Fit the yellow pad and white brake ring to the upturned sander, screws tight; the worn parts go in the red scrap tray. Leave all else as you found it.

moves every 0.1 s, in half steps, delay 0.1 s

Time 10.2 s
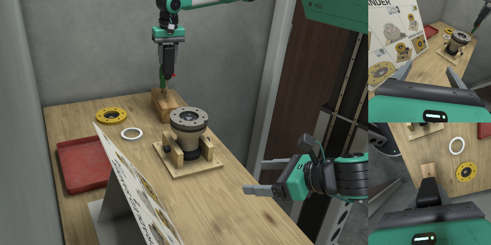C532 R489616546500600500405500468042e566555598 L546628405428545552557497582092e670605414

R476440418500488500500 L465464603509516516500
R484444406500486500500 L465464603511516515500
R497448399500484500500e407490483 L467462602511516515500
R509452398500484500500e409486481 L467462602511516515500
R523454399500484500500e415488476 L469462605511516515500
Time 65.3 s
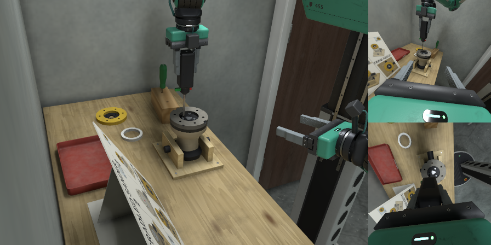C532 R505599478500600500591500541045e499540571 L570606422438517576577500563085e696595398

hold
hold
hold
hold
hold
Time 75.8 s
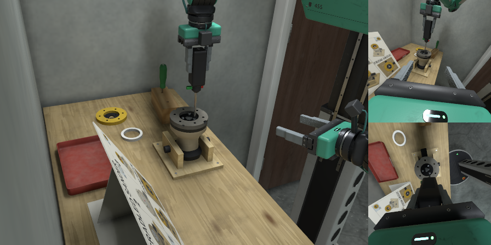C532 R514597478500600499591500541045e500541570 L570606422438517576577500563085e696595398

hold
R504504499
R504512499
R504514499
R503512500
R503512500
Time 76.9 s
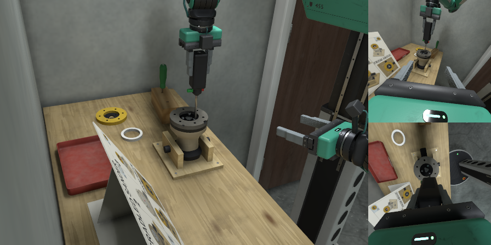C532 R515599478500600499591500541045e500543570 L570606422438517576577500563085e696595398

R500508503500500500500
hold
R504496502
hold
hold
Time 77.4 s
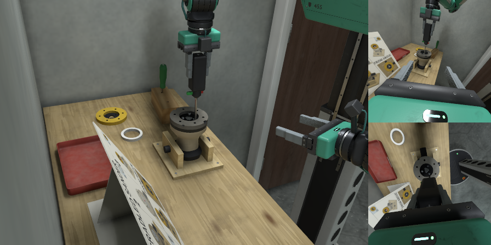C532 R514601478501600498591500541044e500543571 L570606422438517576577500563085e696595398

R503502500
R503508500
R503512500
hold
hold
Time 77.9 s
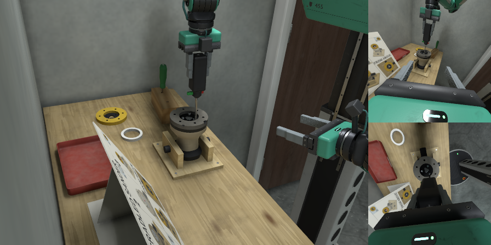C532 R515601478500600499591500541044e500543570 L570606422438517576577500563085e696594398

hold
hold
hold
R501492501
R498472504
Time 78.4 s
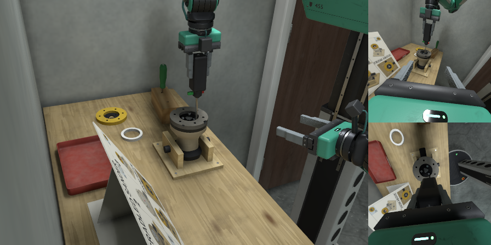C532 R515601478501600500591499541043e500543570 L570606422438517576577500563085e696595398

R489462521
R483468540
R484488545
R489502535
R494504517
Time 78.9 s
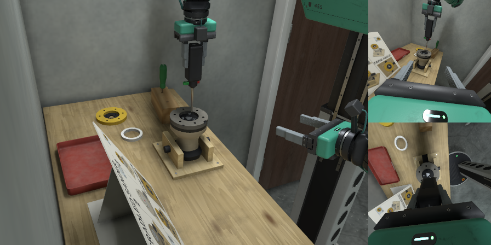C532 R511597486500600499591500541043e501529578 L570606422438517576577500563085e696595398

hold
hold
hold
R506502500503500503500
R506506500507500504500
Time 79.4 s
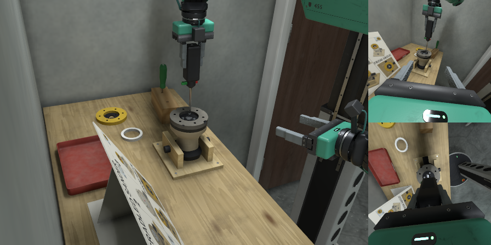C532 R510597486500600500591500541043e502529578 L570606422438517576577500563085e696595398

hold
R503498497
R503496497501500501500
hold
hold
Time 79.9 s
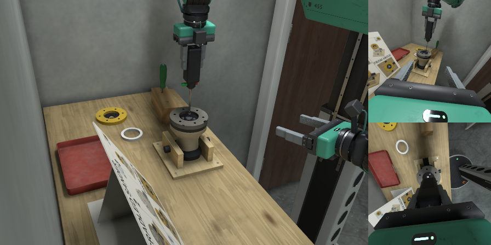C532 R510598486498600503591500541043e501533576 L570606422438517576577500563085e696595398

R504498502
R504504502
R504510502
R503512500
R503510500
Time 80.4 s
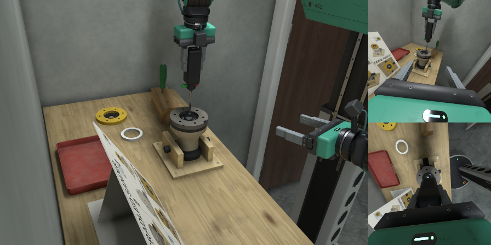C532 R510600486498600503591500541043e501533576 L570606422438517576577500563085e696594398

R503512500
R501512501
R501510501
hold
hold
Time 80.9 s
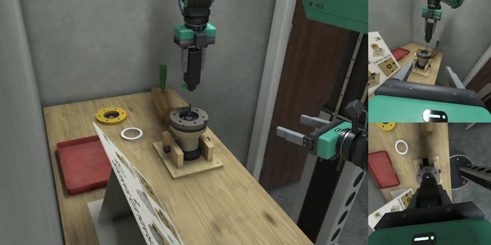C532 R511600486498600503592501540043e501534576 L570606422438517576577500563085e696595398

hold
R503490500
R504474493
R512468475
R521466458
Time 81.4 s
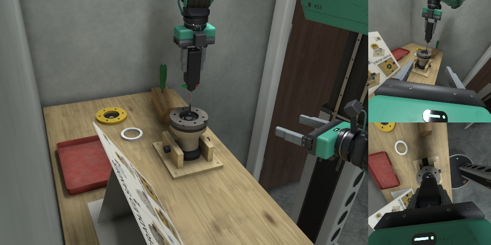C532 R511598484499600503592500540044e501536575 L569606422438517576577500563085e696595398

R523488460499498501500
R515504472
R508506488
R504500496
hold
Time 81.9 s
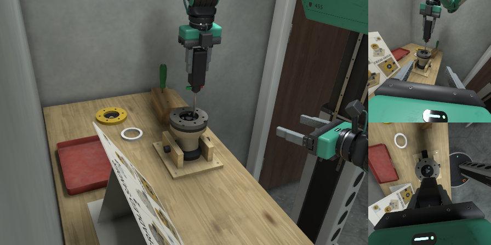C532 R514597478498600502591501541044e499544569 L570606422438517576577500563085e696595398

hold
R486498502500502500500
R467500503
R457500504
R463498504
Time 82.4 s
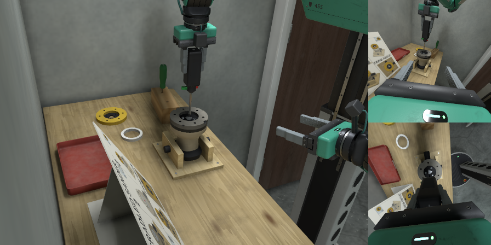C532 R508598479499600502592500540044e499541570 L570606422438517576577500563085e696595398

R479496503
R496496501
hold
hold
R503498500
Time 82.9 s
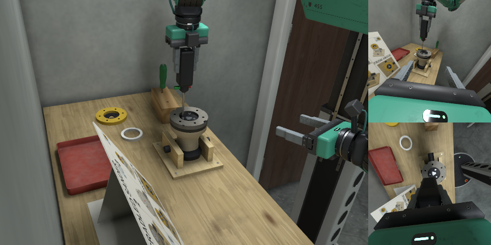C532 R505598479498600502592501540044e499540571 L570606422438517576577500563085e696595398

R503504500
R503510500
R503512500
R503510500
R503512500
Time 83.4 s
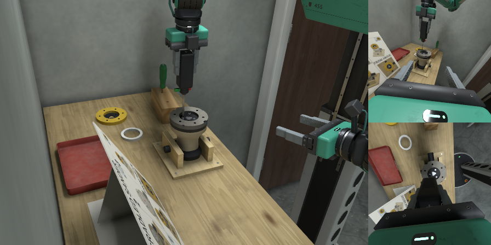C532 R505600479499600502592500540044e499541570 L570606422438517576577500563085e696594398

hold
R501508501
hold
R501508501500498500500
hold
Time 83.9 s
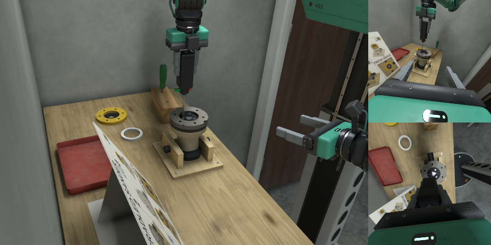C532 R505600479499600502592500539044e499541570 L570606422438517576577500563085e696595398

hold
R501496501
R501482501
R501472501
R503464500
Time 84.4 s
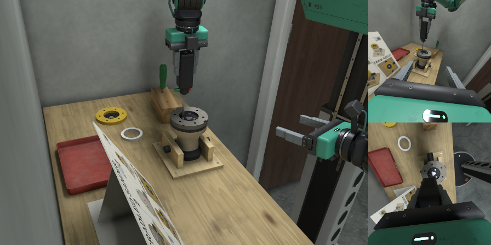C532 R505600479500600502592500538044e499541571 L570606422438517576577500563085e696595398

R506462500
hold
hold
hold
hold
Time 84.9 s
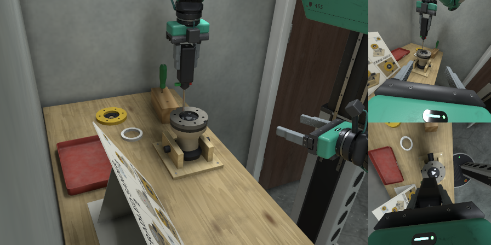C532 R505595479499600502591500540045e499539570 L570606422438517576577500563085e696595398

hold
R501480507
R499468520
R491470546
R485484574
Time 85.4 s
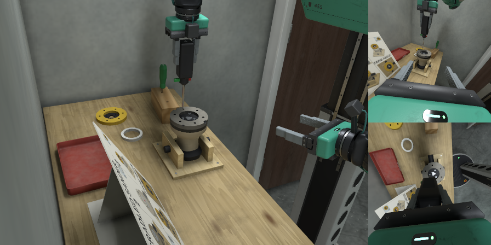C532 R504591483499600502591500541045e500532575 L570606422438517576577500563085e696595398

R481498594
R481506603
R481514603501502499500
R479516601
R480520598
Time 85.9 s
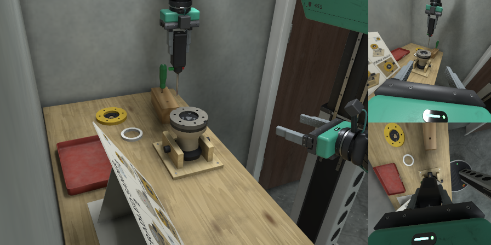C532 R498595509499600502592500540045e509493587 L570606422438517576577500563085e696595398

R479522601
R481524600
R481526600
R481532597
R481538591
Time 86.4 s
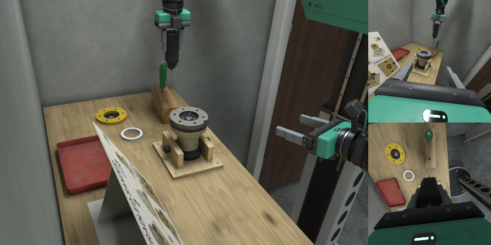C532 R492603535499600502591500540045e514474586 L570606422438517576577500563085e696595398

R486542573
R492544554
R498544530
R502540511
R506524500
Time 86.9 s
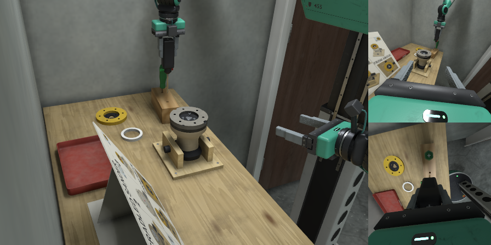C532 R490615547500600503591499540045e512479586 L570606422438517576577500563085e696595398

hold
hold
hold
hold
hold
R500496500
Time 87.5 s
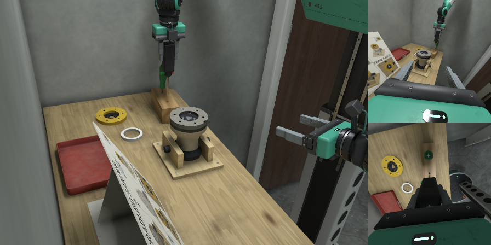C532 R490616547499600503592499540045e511480586 L570606422438517576577500563085e696595398

hold
R503494500
hold
hold
hold
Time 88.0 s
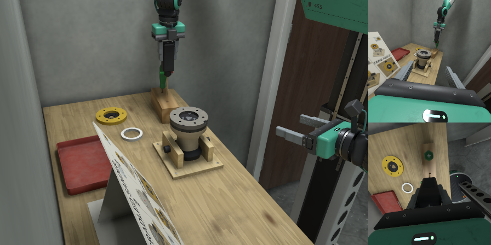C532 R489616547499600503592499540045e511480586 L570606422438517576577500563085e696595398

R504512502501500501500
R504528502
R506534500
R504532502
R504536502
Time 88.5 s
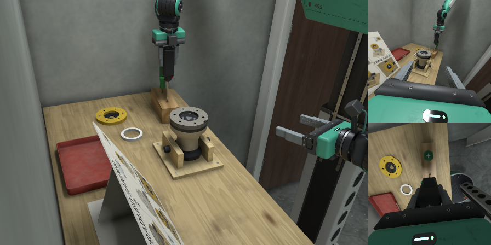C532 R490623547499600503592500540045e510487587 L570606422438517576577500563085e696595398

R506544500
R503554500
R503558500
R503548500
R503532500500498500528
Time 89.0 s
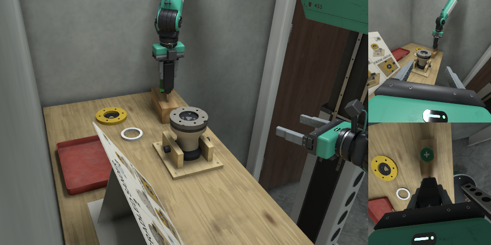C532 R490637547499600503592500540044e507500587 L570606422438517576577500563085e696595398

R503512500
R504502499501500501500
hold
hold
hold
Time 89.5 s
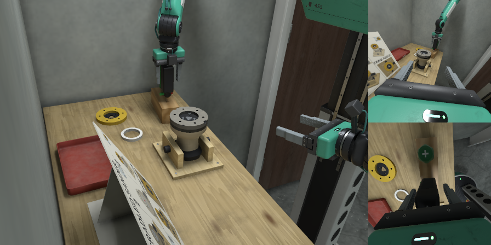C532 R490639547499600504591500540072e507503587 L570606422438517576577500563085e696595398

R503470500
R503440500
R503418500
R506414497e518420502
R508424488
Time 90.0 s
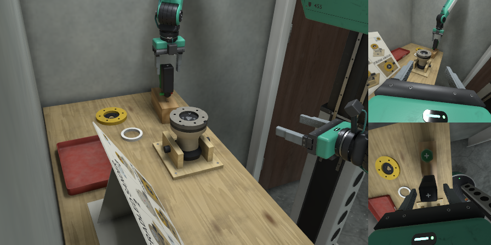C532 R490625547498600504591500541072e509488587 L570606422438517576577500563085e696594398

R517442474499500499468
R530464444
R543478419
R552492400497500500500
R555500397
